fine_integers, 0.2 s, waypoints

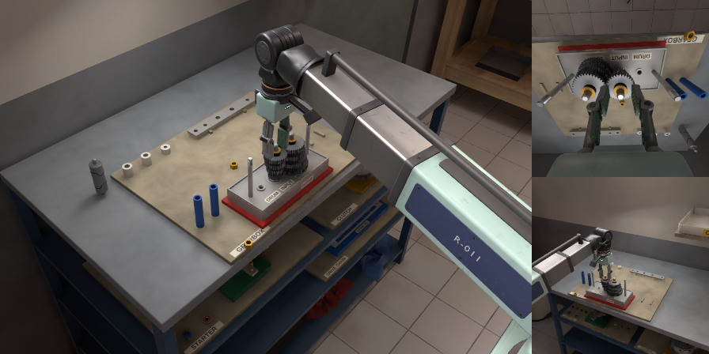R 699 -121 145, 0 1 -100, -2 100 1, 36. Base. Camera 125 540 826, 50 -55 -66, -73 -68 1
69902,-12111,14492,-318,31369,93,3599,0,0,0

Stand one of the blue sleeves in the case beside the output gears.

69901,-12109,14796,-305,31381,102,3602,-24,0,0
